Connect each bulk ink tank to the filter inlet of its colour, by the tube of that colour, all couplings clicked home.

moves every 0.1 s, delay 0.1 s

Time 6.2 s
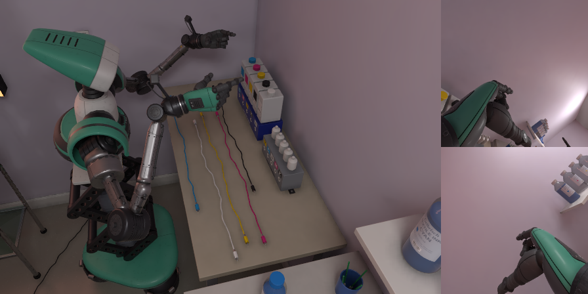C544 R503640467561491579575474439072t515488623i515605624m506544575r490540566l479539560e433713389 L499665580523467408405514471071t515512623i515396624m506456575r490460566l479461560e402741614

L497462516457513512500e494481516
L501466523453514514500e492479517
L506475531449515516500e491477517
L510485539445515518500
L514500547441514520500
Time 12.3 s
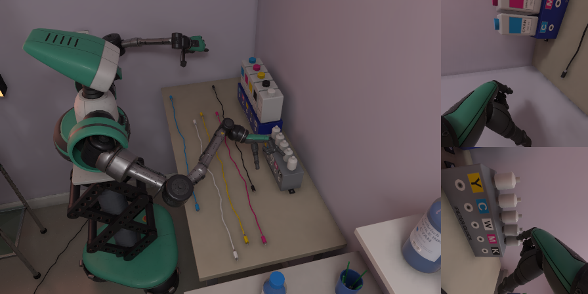C544 R547750487541567438590481538072t515488623i515605624m506544575r490540566l479539560e463729433 L469722657486564576402500482071t515512623i515396624m506456575r490460566l479461560e371703634

R485513483496513511500e504493504
R488509487496510508500e503494504
R492505492497506505500e502497503
R496502496499503503500e501498502
hold
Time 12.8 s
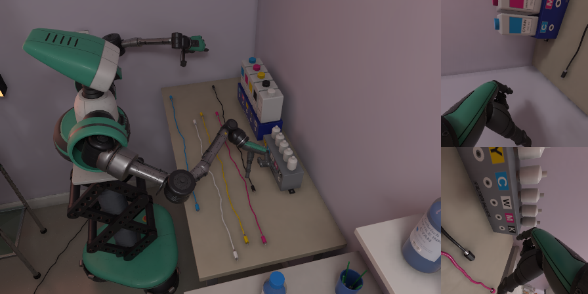C544 R540757479516567428598498520072t515488623i515605624m506544575r490540566l479539560e465726435 L469722657486564576402500482071t515512623i515396624m506456575r490460566l479461560e371703634

hold
hold
hold
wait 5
R501502500t500505502i500489502 L506510502t500495501i500505501
R502505500t500510502i500484502 L514521503t500490501i500510501
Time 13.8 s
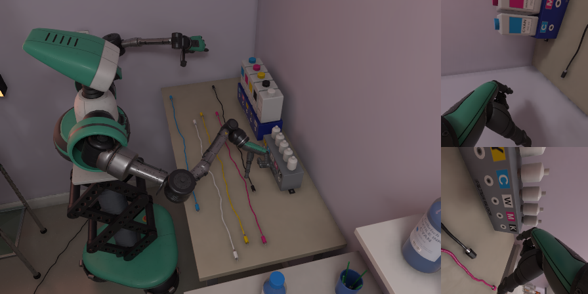C544 R539757478514567427598500519072t515488623i515605624m506544575r490540566l479539560e465726435 L469722657486564576402500482071t515512623i515396624m506456575r490460566l479461560e371703634

R503509500t500511501i500484501 L522535505t500488501i500512500
R504511500t500512500i500489500 L529543507t500487500
R504513500t500510500i500489500 L531548508t500488500i500508499
R504513501t500511500i500488500 L532548507t500487500i500511500
R504512501t500511500i500488500 L532548507t500486500i500514500
